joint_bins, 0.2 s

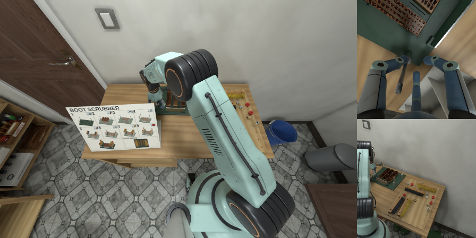R joints -35 52 75 -5 49 -143, 494 349 78, 0 -1 -100, -100 -1 0, 38, tips 0 -29 148, 22 13 147, -23 13 147. Torso joints 308. Base. Head 0 62. Camera 34 210 741, 47 0 -88, 0 -100 0

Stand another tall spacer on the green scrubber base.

129 131 121 130 131 105 65 128 129 128 129 128 128 128 128 128 128 128 128 128 128 128
